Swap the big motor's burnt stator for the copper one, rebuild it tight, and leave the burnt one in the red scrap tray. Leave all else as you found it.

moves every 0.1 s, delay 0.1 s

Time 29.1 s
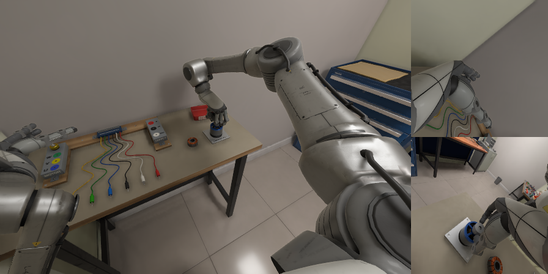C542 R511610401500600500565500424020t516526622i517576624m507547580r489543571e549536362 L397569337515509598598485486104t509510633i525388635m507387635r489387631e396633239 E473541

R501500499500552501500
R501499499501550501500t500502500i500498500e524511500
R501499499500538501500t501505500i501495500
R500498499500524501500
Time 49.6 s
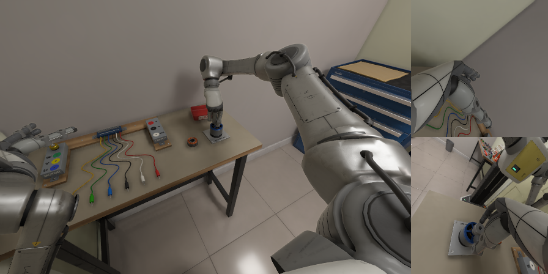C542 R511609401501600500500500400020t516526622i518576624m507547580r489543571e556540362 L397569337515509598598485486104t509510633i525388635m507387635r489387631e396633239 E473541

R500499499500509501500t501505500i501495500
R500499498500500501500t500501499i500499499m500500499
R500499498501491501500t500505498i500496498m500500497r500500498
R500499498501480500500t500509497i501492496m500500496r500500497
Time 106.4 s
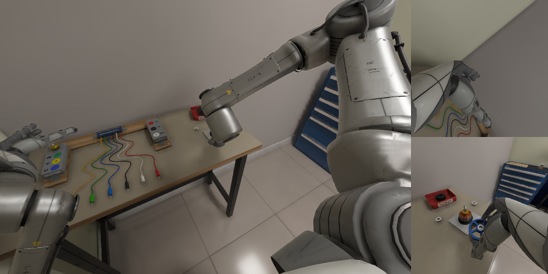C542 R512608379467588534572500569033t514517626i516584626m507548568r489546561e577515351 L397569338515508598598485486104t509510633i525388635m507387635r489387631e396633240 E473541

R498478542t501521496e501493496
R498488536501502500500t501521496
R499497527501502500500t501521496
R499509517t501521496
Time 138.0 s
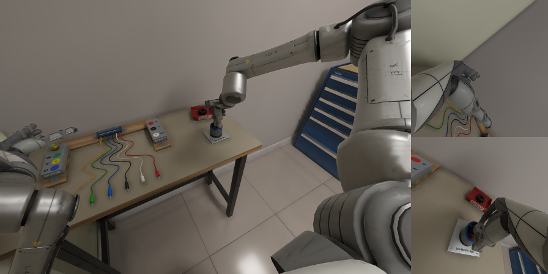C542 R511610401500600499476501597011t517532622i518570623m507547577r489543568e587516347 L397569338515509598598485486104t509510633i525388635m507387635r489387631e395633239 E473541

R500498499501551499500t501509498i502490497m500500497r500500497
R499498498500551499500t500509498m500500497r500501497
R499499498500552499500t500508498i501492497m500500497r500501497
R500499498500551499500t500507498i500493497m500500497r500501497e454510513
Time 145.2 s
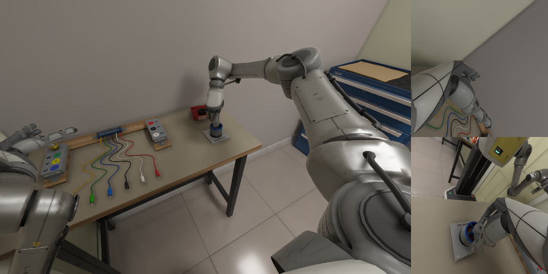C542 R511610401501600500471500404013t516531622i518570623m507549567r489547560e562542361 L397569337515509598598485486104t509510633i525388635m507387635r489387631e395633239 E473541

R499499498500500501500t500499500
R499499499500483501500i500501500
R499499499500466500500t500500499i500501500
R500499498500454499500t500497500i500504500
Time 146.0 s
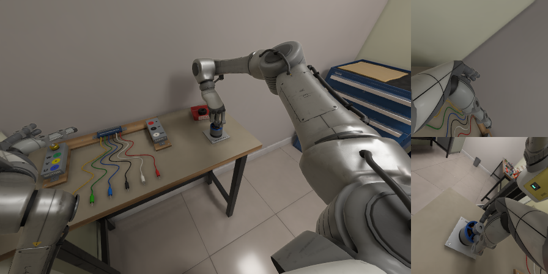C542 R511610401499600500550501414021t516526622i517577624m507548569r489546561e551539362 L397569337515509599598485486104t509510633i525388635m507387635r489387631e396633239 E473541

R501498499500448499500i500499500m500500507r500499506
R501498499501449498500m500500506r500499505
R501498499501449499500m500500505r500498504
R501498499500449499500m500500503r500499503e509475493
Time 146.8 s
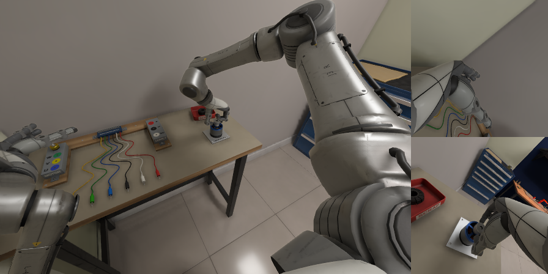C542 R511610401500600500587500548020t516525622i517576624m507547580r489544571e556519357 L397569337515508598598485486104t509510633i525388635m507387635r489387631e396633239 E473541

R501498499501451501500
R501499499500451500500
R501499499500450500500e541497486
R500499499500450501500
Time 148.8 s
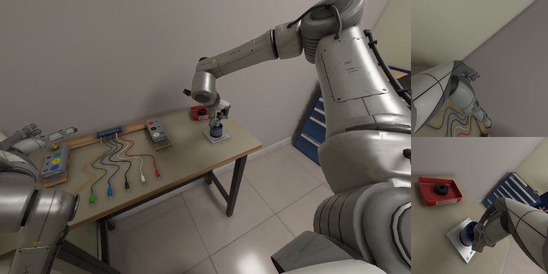C542 R511610401499600500573501569011t517532622i518570623m507547571r489544563e566516354 L397569337515509599598485487104t509510633i525388635m507387635r489387631e396633239 E473541

R499499498500551499500t500508498i501492497m500501497r500501498
R499499498500550499500t500507498i501493497
R500499498500549500500t500505498i501494497r500501499
R500499498500549500500t500505499i501494498r500501499
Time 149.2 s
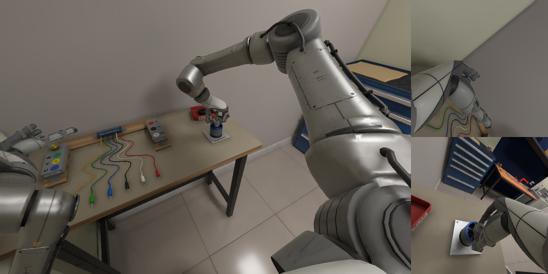C542 R511610401500600501600500498011t517532622i518570623m507548568r489546561e552523359 L397569337515509598598485487104t509510633i525388635m507387635r489387631e396633239 E473541

R500499498500550500500t500505499
R499499498500550500500t500507498i501493497
R499499499500550500500t500507498i501492497e497525504
R499499499500549500500t500508498
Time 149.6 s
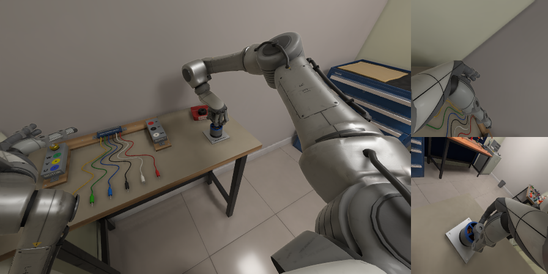C542 R511610401500600500571500429012t517532622i518570623m507548568r489546560e548534361 L397569337515509598598485486104t509510633i525388635m507387635r489387631e396633239 E473541

R499499498501549501500t500508498i501491497
R499499498501550501500t500508498
R500499499500550501500t500508498i501492497
R500499499500546500500t500505499i501495499e530505497
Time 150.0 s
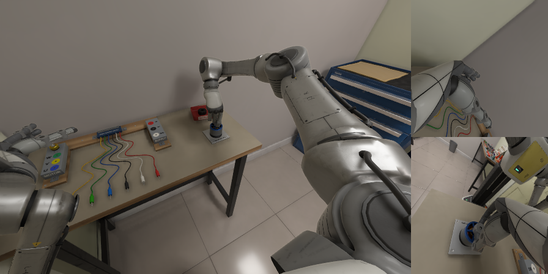C542 R511610401500600501512501401012t517531622i518570623m507548568r489546560e555541362 L397569337515509598598485486104t509510633i525388635m507387635r489387631e396633239 E473541

R499499498500534500500t500501500i500499500
R499499498500520501500t500499500i500501500
R499499499500508501500
Rt500500499i500501500
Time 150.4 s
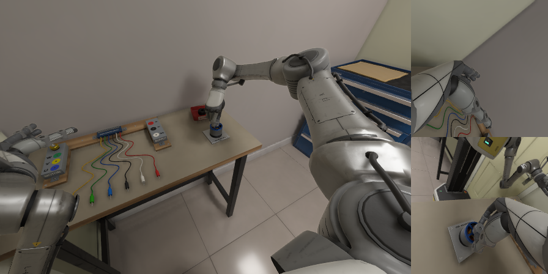C542 R511610401500600500461500408013t516530622i518570624m507548568r489546560e566542360 L397569337515509598598485486104t509510633i525388635m507387635r489387631e395633239 E473541

R499499498500500500500t500499500i500501500
Rt499496500i499504500
Rt499495500i499505500
Ri499503500m500500501r500500501
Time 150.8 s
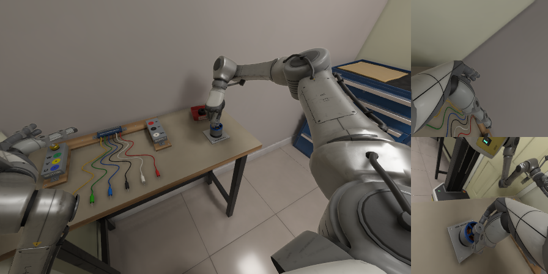C542 R511610401500600500459500409018t516527622i517574624m507548568r489546560e567542360 L397569337515509598598485486104t509510633i525388635m507387635r489387631e396633239 E473541

R500499499500498500500t500499500m500499506r500498505
R500499499500491500500r500497507
R500499498501481500500m500500507r500497507
R500498498501466500500i500501500m500500506r500499506
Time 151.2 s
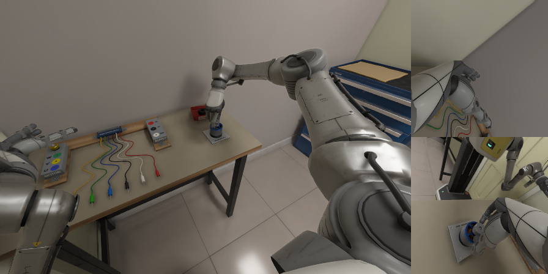C542 R511611401500600500468500405020t516525622i517576624m507547574r489544566e565542361 L397569337515509598598485486104t509510633i525388635m507387635r489387631e396633239 E473541

R499498498500455499500m500500505
R498498498500450499500
R499499498500449499500m500500502r500500501e468488500
R501498498501449499500r500500501
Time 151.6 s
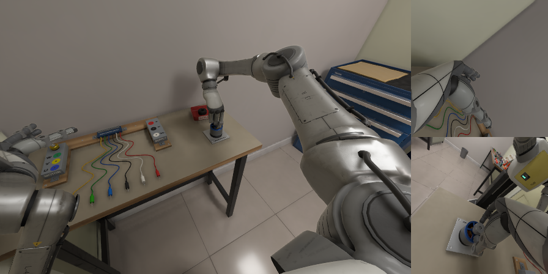C542 R511611401499600500534500406021t516525622i517577624m507547579r489543570e553541362 L397569337515509599598485487104t509510633i525388635m507387635r489387631e396633239 E473541

R501497498501450499500
R501498498500450499500
R500499499500449499500
R500498499501449499500e502476495
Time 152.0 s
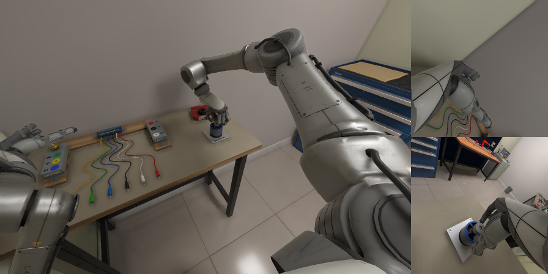C542 R511611401499600500590501456021t516525622i517577624m507547580r489543571e548532361 L397569337515509599598485486104t509510633i525388635m507387635r489387631e396633239 E473541

R501498499501449499500
R501498498500450499500
R501498498500451500500
R501498499500450500500
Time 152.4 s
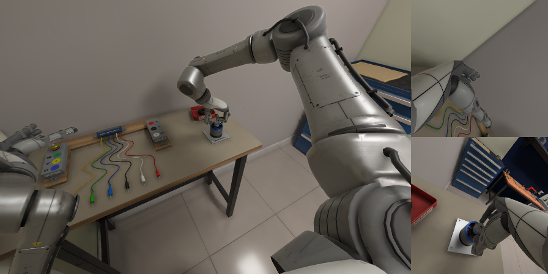C542 R511611401500600500598500522021t516525622i517577624m507547580r489543571e553522358 L397569337515508598598485486104t509510633i525388635m507387635r489387631e396633239 E473541

R500498499500450500500e530485490
R500499499500451500500
R500499499500450501500
R501499499500450501500
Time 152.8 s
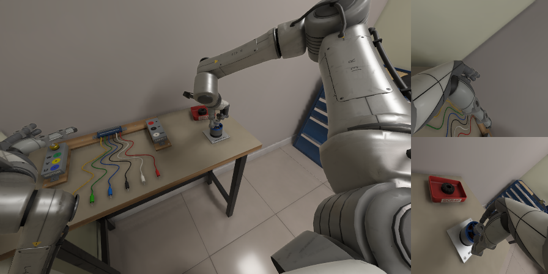C542 R511610401501600500547500588021t516525622i517577624m507547580r489543571e567515354 L397569337515508598598485486104t509510633i525388635m507387635r489387631e396633239 E473541

R501499499500451501500e542500485
R501499500500450501500
R501499500500454501500t500502500i500497500
R501499500500467502500t501505500i501495500
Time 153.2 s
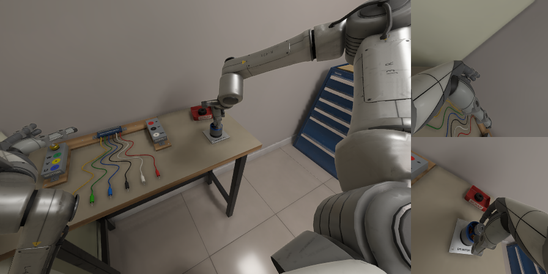C542 R511610401502600500473500596021t516525622i517577624m507547580r489543571e585515348 L397569338515509598598485486104t509510633i525388635m507387635r489387631e396633239 E473541

R501499500500481502500i501495500
R500498501500492501500t501505500i501495500
R500499500499501501500t500502500i500498499
R500499499499509501500t500505499i500494498m500500498r500500498
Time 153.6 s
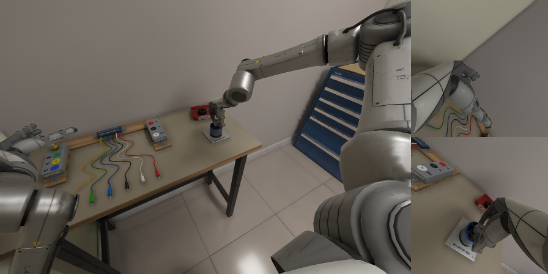C542 R511610401501600500449500586014t516530622i518571624m507547580r489543571e592518345 L397569338515509598598485486104t509510633i525388635m507387635r489387631e395633239 E473541

R500499498500519500500t500510497i501491496m500500496r500500497
R500499498500534500500t501511497i502489496r500500497e474491510
R499499499500546500500t501511497i502488496m500500497r500500497
R499498499501550499500t500510497m500500497r500500497
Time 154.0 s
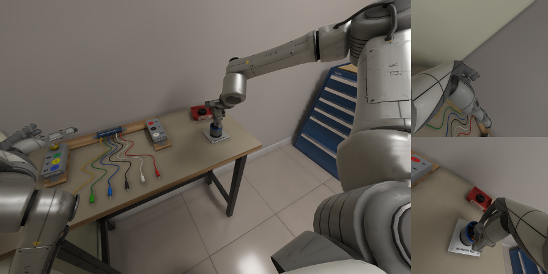C542 R511611401499600499485501599011t517532622i518570623m507547577r489543568e587516347 L397569338515509598598485486104t509510633i525388635m507387635r489387631e396633239 E473541

R499498499501551499500t501510497m500500497r500500497e452498517
R499499498500552499500t500510497i501490496m500500497r500500497
R499498498500551499500t500509498i501491497m500500497r500501497
R500498498500551499500t500508498m500500497r500501497
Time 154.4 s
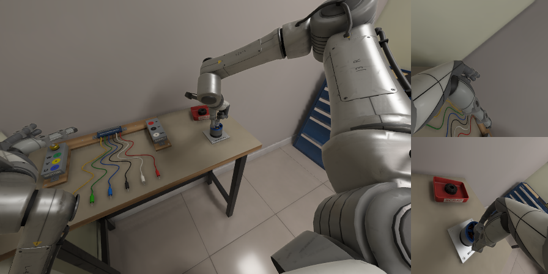C542 R511611401499600500558501581011t517532622i518570623m507548573r489543564e570515353 L397569338515509599598485487104t509510633i525388635m507387635r489387631e396633239 E473541

R500499498500551499500t500508498i501492497m500500497
R499499498500551499500t500507498i501493497m500500497r500501498e464518510
R499499498500550499500t500507498m500501498
R499499498499550500500t500506498m500501498r500501499
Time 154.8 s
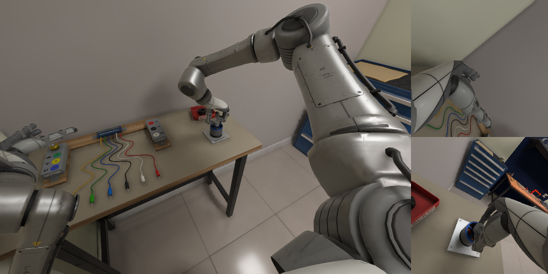C542 R511610401500600501598500517012t517531622i518570624m507548569r489545561e554521358 L397569337515509599598485487104t509510633i525388635m507387635r489387631e396633239 E473541

R499499498500550500500t500506498r500502499
R499499498500550500500t500506498
R499499498500549500500t500507498i501492497
R499499499500549500500t500508498i502491497
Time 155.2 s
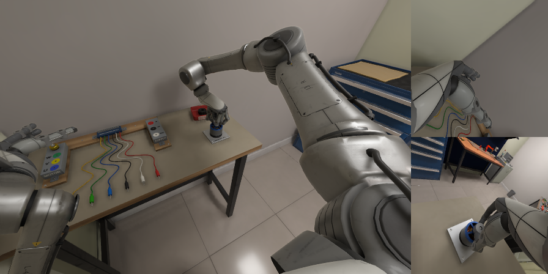C542 R511610401500600500583500444012t517531622i518570623m507549567r489547560e548531361 L397569337515509598598485486104t509510633i525388635m507387635r489387631e396633239 E473541

R499499499500550500500t500508498e505522502
R499499498501550501500t500508498
R500499499501550501500t500508498
R500499499500550500500t500508498
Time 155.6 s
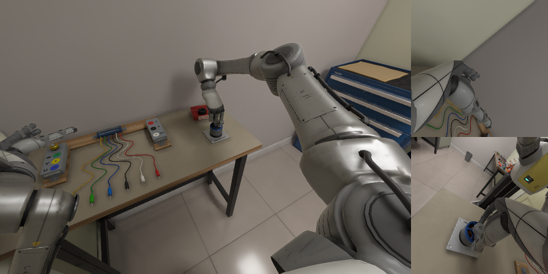C542 R511610401500600500521500402012t517531622i519570623m507549567r489547560e551539362 L397569337515509598598485486104t509510633i525388635m507387635r489387631e396633239 E473541

R500499499500546500500t500505499i500495498
R499499498500533501500t500501500i500499500
R499498498500517501500t500499500i500501500
R499499498500500500500
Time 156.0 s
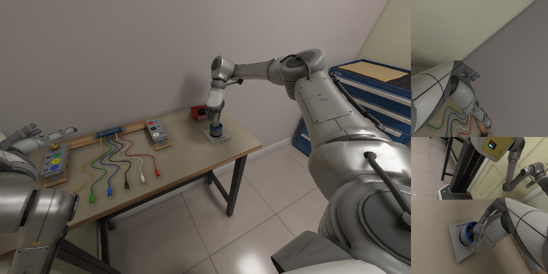C542 R511610401500600500464500407013t516530622i519570624m507549567r489547560e564542361 L397569337515509598598485486104t509510633i525388635m507387635r489387631e395633239 E473541

R499499499500484500500t500500499i500501500e481500503
R499499498500466500500t500499500i500501500
R500499498501454500500t500496500i500504500
R500499498501449500500t499496500i499504500
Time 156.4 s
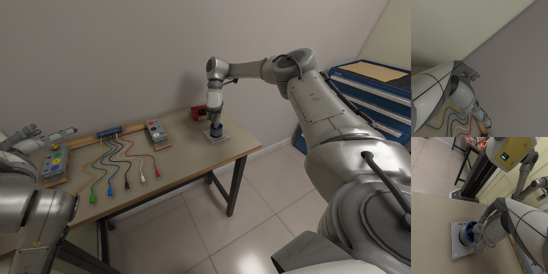C542 R511611401499600500496500400015t516529622i519572624m507549567r489547560e560542362 L397569337515509598598485486104t509510633i525388635m507387635r489387631e396633239 E473541

R500498498500448499500i500503500
R501498498500448498500i499501500m500499505r500498504
R501498498500448498500i499501500m500498508r500499505e482479497
R501498498500449498500m500499509r500499506
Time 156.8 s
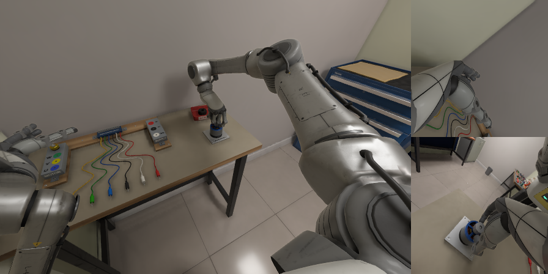C542 R511611401499600500566501425020t516525622i518575624m507548570r489546562e549537362 L397569337515509599598485486104t509510633i525388635m507387635r489387631e396633239 E473541

R501497498500449499500m499500507r500499506
R501497499500449499500r500499505
R501498499501449499500m500500503r500498504
R501498499501449499500
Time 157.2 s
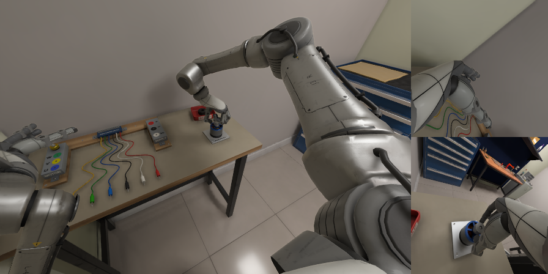C542 R511611401499600500599501483020t516525622i517576624m506547579r489545569e550527360 L397569337515508598598485486104t509510633i525388635m507387635r489387631e396633239 E473541

R501498499500450499500
R501498499500450500500e525482491
R501499499500450500500
R501499499500450500500
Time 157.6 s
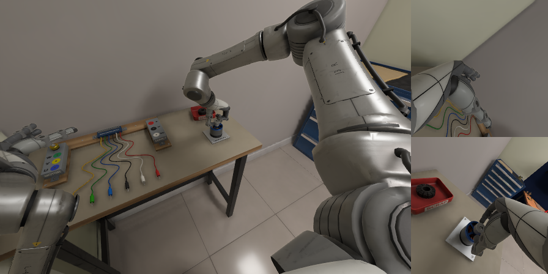C542 R511611401500600500582500557020t516525622i517576624m507547580r489543571e559518356 L397569337515509598598485486104t509510633i525388635m507387635r489387631e396633239 E473541

R501499499500450500500
R501498500500451501500
R501498500500451501500e542501485
R501499499500450501500
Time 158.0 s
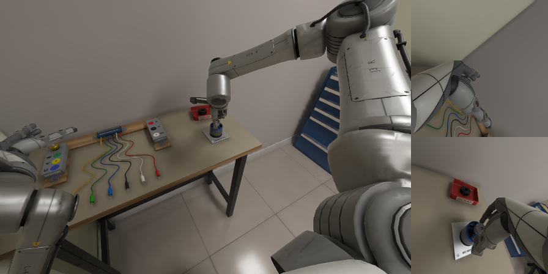C542 R511610401501600499511500599020t516525622i517576624m507547580r489543571e577515351 L397569338515509598598485486104t509510633i525388635m507387635r489387631e396633239 E473541

R501499499500454501500t500502500i500497500
R501499500500467502500t501504500i501495500
R500499501500481502500i501495500e511504496
R500498501500492501500t501504501i500499500
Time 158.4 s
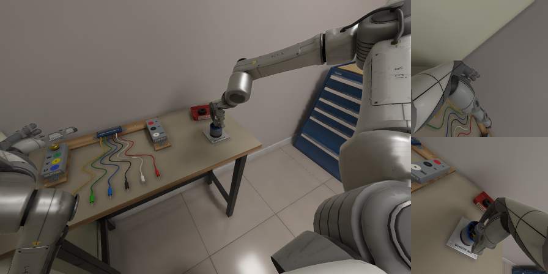C542 R511611401501600500453500588016t516528622i518573624m507547580r489543571e591517346 L397569338515509598598485486104t509510633i525388635m507387635r489387631e395633240 E473541

Rt501504501i500501500
Rt500501500i500498499
Rt500504498i501493498m500500499r500500499
R500499499500503501500t500507498i501490497m500500496r500500497
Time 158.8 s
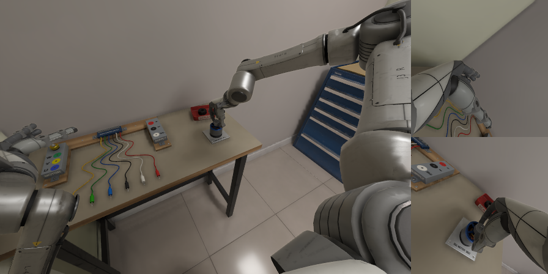C542 R511610401500600500449500586013t516530622i518572624m507547580r489543571e592517345 L397569338515509598598485486104t509510633i525388635m507387635r489387631e396633239 E473541

R500499499500509500500t500508498
R500499498500519500500t500508498i501492497m500500496r500500497
R499499498500535500500t500508498i501491497m500500497r500500497
R499499498500548499500t501509497i502489496m500500497r500500497e461493516
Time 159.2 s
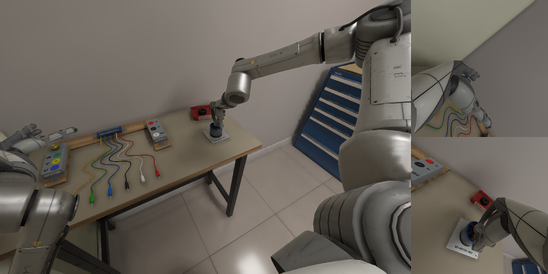C542 R511611401499600500469500595011t517532622i518570623m507547575r489543567e590517346 L397569338515509598598485486104t509510633i525388635m507387635r489387631e396633239 E473541

R499499498500553499500t501511497i502488496m500500497r500500497
R499499499501554499500t500512497i502487495m500500497r500501497
R499499498501555499500t501513496i503486494m500500497r500501497e447503517
R499499498500556499500t501515495i503486494m500500497
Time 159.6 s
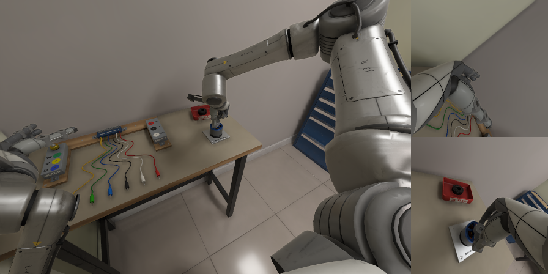C542 R511611401499600500537501593011t517531622i518569623m507547572r489544564e574515352 L397569338515509599598485487104t509510633i525388635m507387635r489387631e396633239 E473541

R499499498499555499500t501514495m500501497r500501498
R499499498499555499500t501513496i501487495
R499499498499555499500t501513496m500501499r500501499
R499499498500555499500t501512496r500502499
